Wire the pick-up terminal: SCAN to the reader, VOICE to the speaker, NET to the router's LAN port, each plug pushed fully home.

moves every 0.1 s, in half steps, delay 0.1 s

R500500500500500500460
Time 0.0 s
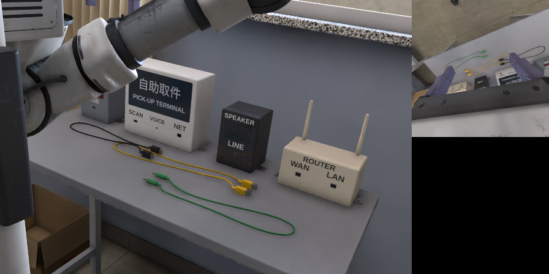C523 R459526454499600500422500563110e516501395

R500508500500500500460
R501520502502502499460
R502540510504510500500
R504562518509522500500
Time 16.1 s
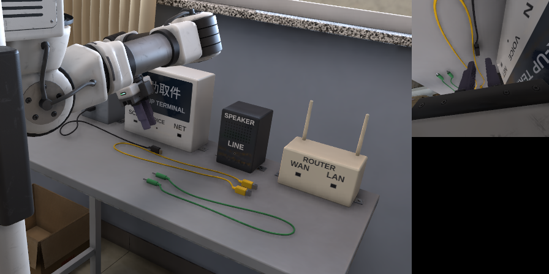C523 R473615526540590486544494590021e499538463

R510522493500514500500
R504512498
hold
R500502500
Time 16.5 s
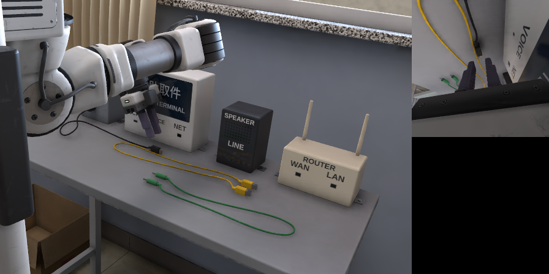C523 R475619524539590483552494585021e499540462

hold
hold
hold
R500522500
R503544501
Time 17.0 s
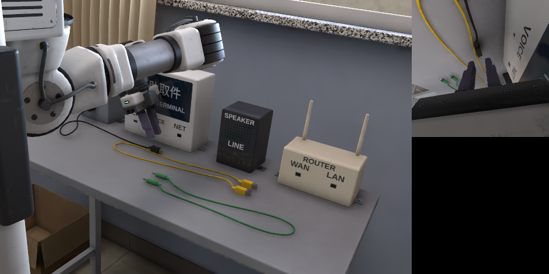C523 R475619524539590483552494585021e499541463

R504552500
R504538500
R502522499
R502512499
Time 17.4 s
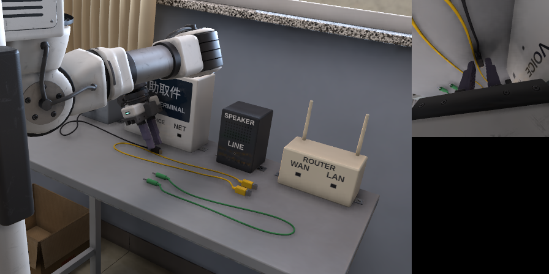C523 R476628524539590483552494585021e499545463

R503506501
hold
R500500500
R500500500500500500479
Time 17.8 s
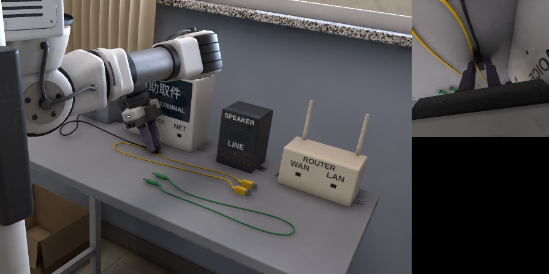C523 R476629524539590483552494585021e499545463

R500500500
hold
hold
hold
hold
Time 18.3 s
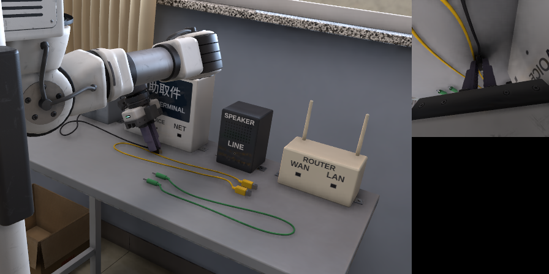C523 R476629524539590483552494585011e499545463

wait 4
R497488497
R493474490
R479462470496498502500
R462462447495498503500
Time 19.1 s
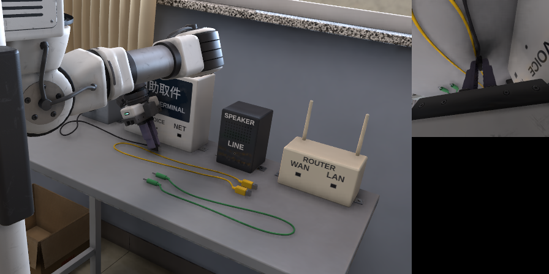C523 R474625522539590482551494586011e500543462

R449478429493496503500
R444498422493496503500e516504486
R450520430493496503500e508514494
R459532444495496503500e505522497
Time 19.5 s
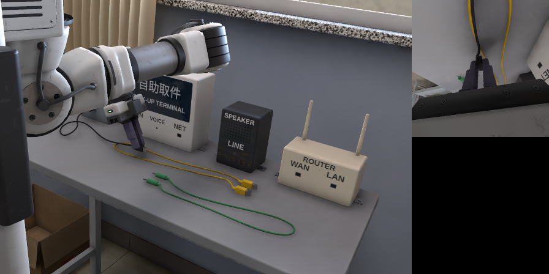C523 R463623508538590480549499587011e502542460

R476532467496498502500e499518503
R488526484
R497516495
R499508498500500500513
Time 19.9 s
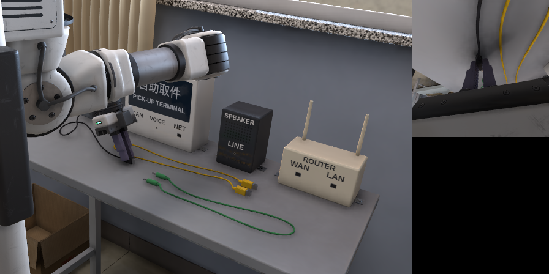C523 R460629503537590479548501588011e502545460

hold
hold
hold
hold
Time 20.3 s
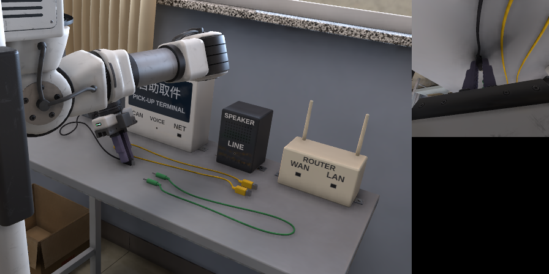C523 R460629503537590479548501588024e502545460

hold
hold
R500496500
R500494500
R500488500502500499500
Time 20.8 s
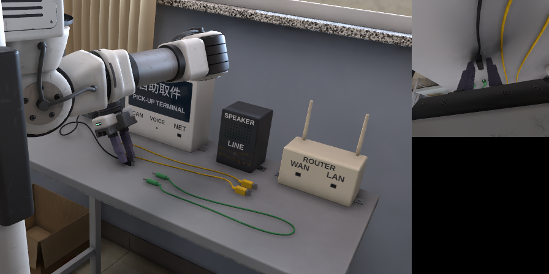C523 R460628503537590479548501588024e502545460

R500484500507500497500
R499480498516500492500
R498480496524500489500
R498480496526500486500
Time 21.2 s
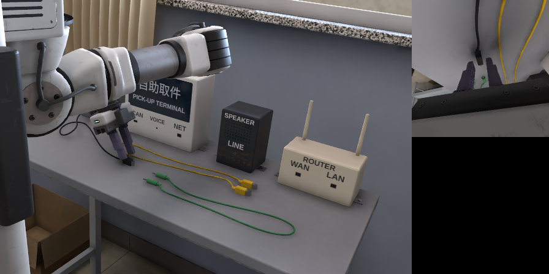C523 R460625503542590488548490587024e503541459

R497482495528500485500
R495484494530500484500
R494488492528500485500
R496494491523500487500
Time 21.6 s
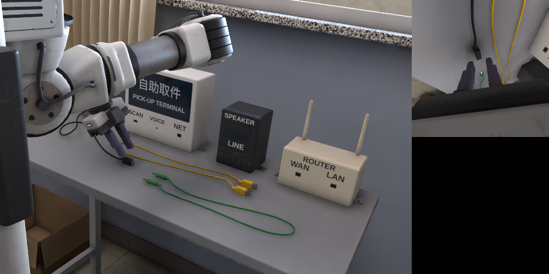C523 R459621502552585506545467583024e502536459

R497500495516500492500
R499502498509500496500
hold
hold
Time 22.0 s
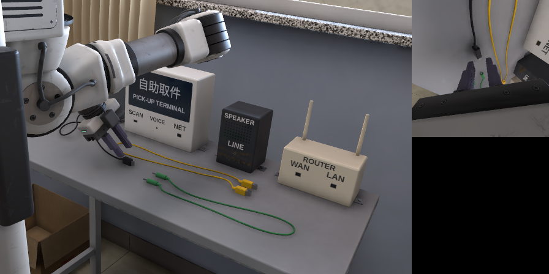C523 R459621501555582513544459580024e501535460

R497516499500506500497
R497530499500512500500
R497532499
R500522500
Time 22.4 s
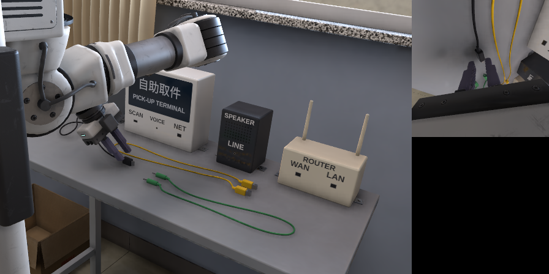C523 R458626501556582509548459578021e500539462

R501516502
R502514504
R504508509
R507508515
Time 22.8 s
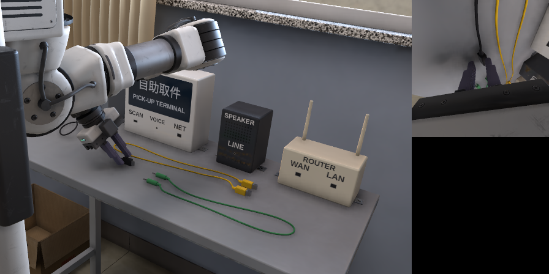C523 R459627501557582510548458577021e499540462

R509510515
R508514512
R503512505
R500510500498500501495
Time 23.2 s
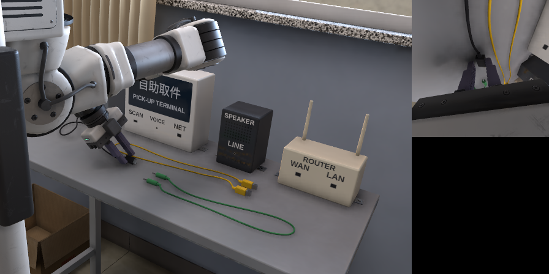C523 R460629504557582510548458577020e499540462

hold
hold
R501504502499500503496
R501504502
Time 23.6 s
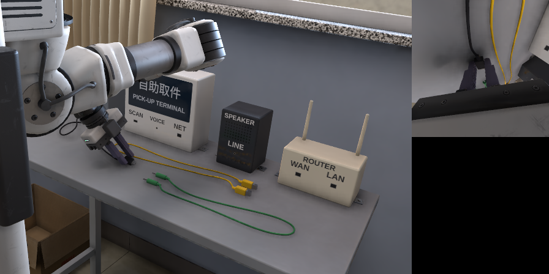C523 R460629504556582509548458577018e499540462

R501504502500500500500
hold
hold
hold
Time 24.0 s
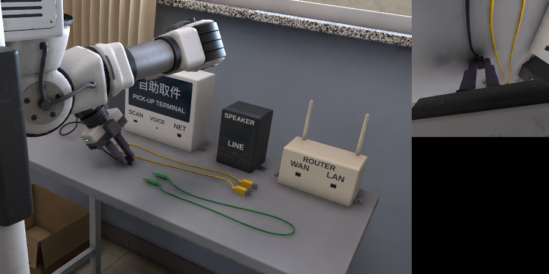C523 R460629504556582509548459577018e499541462

hold
R504506505486500509500
R505508506473500517500
R506510508466500522500
R506512508465500520500
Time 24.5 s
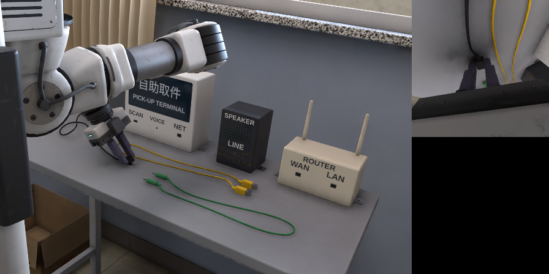C523 R461630504548588496551476582018e501542461

R506512508465500520500
R506512508467500520491
R505506506480500514491
R504500505492500506491
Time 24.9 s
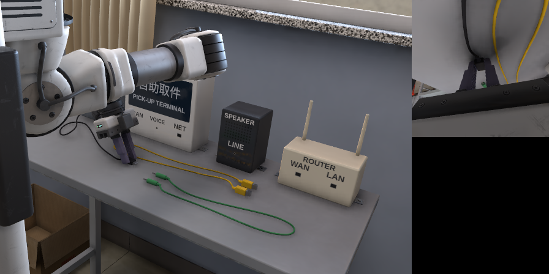C523 R461631505536590477553501585018e501545461

R501494502
R500486500500498500500
R499476503502492499500
R500468504500482500500
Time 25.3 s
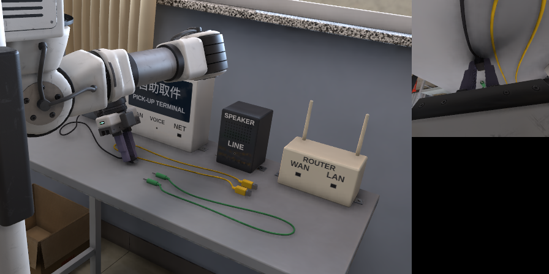C523 R461628506536591478551501586017e502544461

R497462508500472500500e499476498
R494460511500464500500e499478498
R491462515499460498500
R489464518500460500500
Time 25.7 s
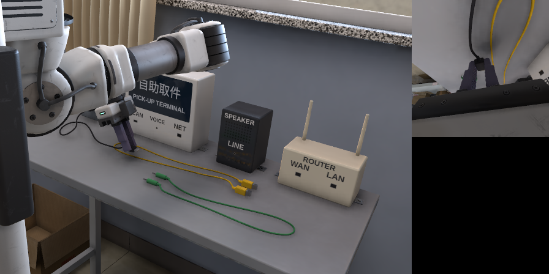C523 R460620508540591486530501595017e501539460

R486468522500460500500
R484472527500458500500
R481476531500458500500
R480480533500460500500
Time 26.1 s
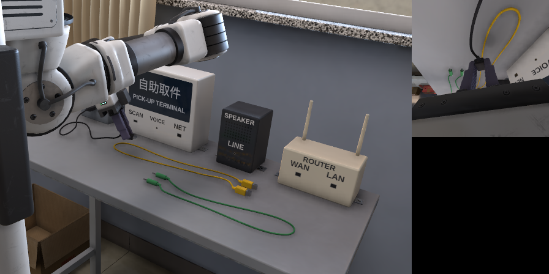C523 R457615513542591498501501600017e500534461

R478486534500460500500
R479490536500460500500
R478494539500458500500
R480498538500458500500
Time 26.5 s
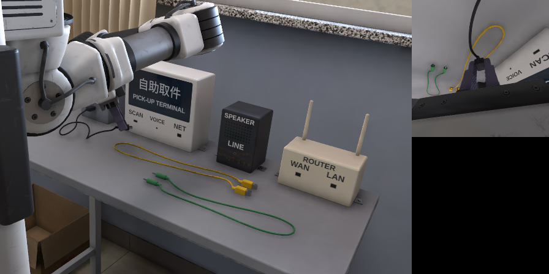C523 R453612521541591510473502596017e497532463

R480504538503460501500
R481506540501460502500
R483510539500460500500
R483512539500458500500
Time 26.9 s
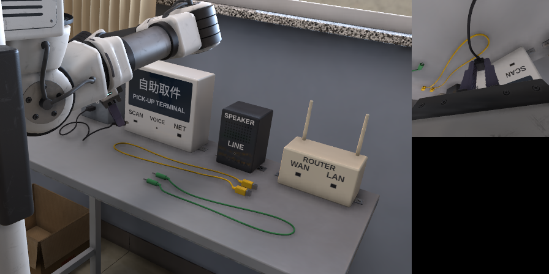C523 R450613529536591521447501585017e496532464

R485514538500458500500
R489516538500460500500
R493518536500460500500
R494522536501460502500
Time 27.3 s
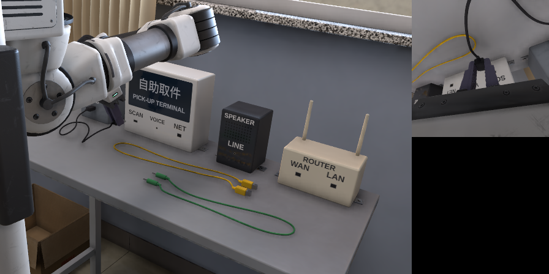C523 R447617537528591530425501566017e496534464

R499520531501468502500
R503520525502476499500
R504514518502488499500
R505508511
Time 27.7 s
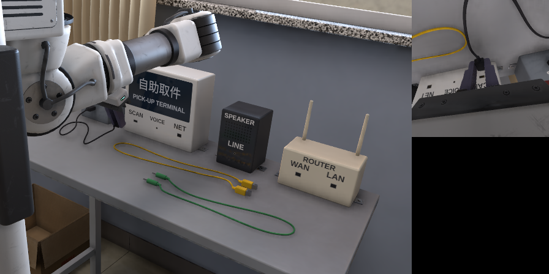C523 R448621542522591536414501551017e497537464

hold
R501502502500500500500
hold
hold
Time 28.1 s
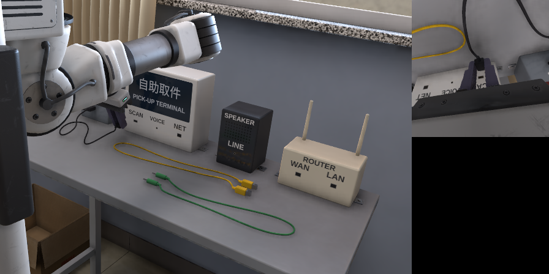C523 R448621543522591536414501551017e497537464

hold
R515500509498500501500
R527500516
R531500519
R520500515
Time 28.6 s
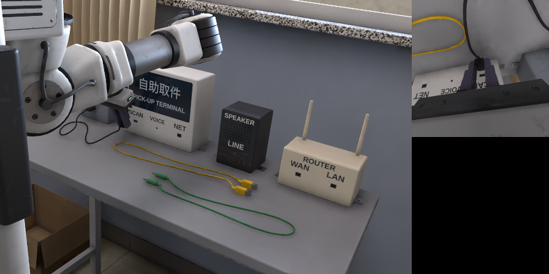C523 R452621545521591535414501551017e498538463

R513500514
R508500512500498500500
R504500509
R504498509
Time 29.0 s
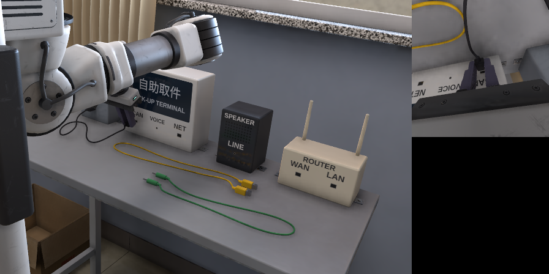C523 R454621547521591535414501551017e498538463

R503498507
R504500509
R506500508
R507500510
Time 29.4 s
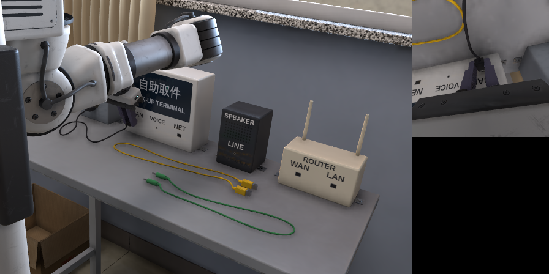C523 R455621549521592535414501550017e498538464

hold
hold
R506500508504500498500
R508500512
R509502516
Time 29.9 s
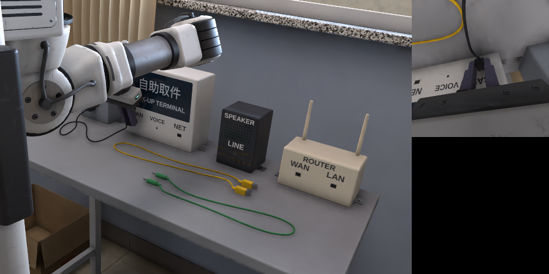C523 R455621549521592535414501550017e498539464

R512502521504502498500
R515502522
R515502524505500497500
R515504524
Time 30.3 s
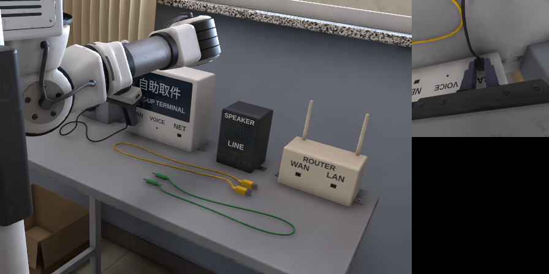C523 R456621550521592534414501551017e497539464

hold
R511502519
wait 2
R507502510504500500500
R503500503503500501500
R502500499
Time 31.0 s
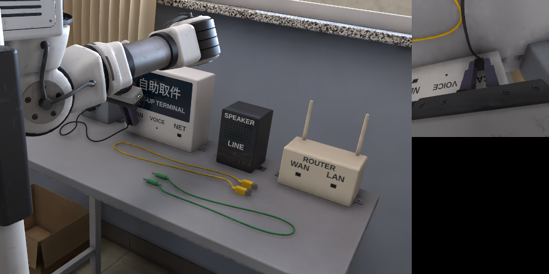C523 R456621550521591535414500551017e497539464

R499500498
R498500496
hold
hold
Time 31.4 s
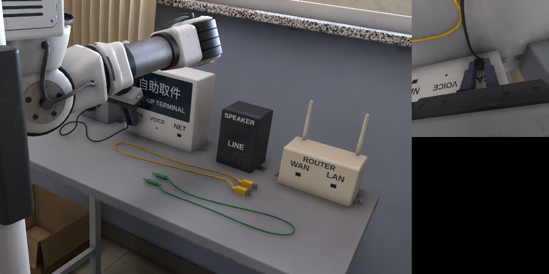C523 R456621550521591536414500551017e498539464

R498500496498500501510
hold
hold
hold
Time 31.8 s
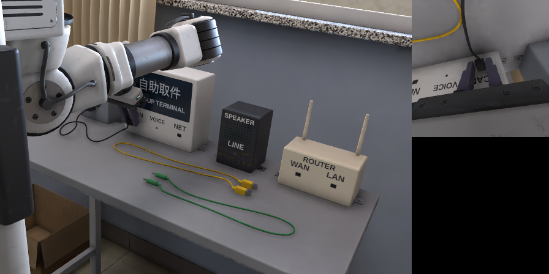C523 R455621550521591535414500551027e498539464

R502496499
R497488495
R491474485
R480454467e509474487
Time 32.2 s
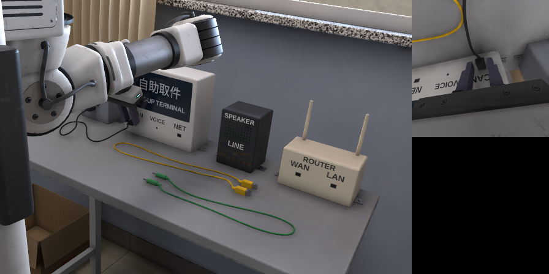C523 R455619549521591535414500551027e498537463

R474436453e511462482
R465430439e510456480
R462434432
R462446432
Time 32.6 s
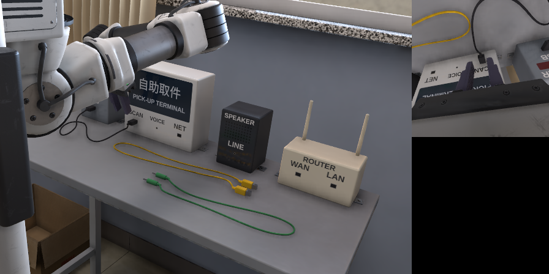C523 R448606537521591535414500551027e501528459

R468456440
R475470454
R485482472
R494494487
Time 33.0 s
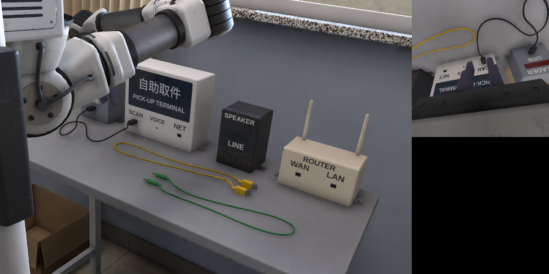C523 R442598528521591536414500551027e501523456

hold
hold
R500500500
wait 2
R497502497498500501500
R495506494495502504500
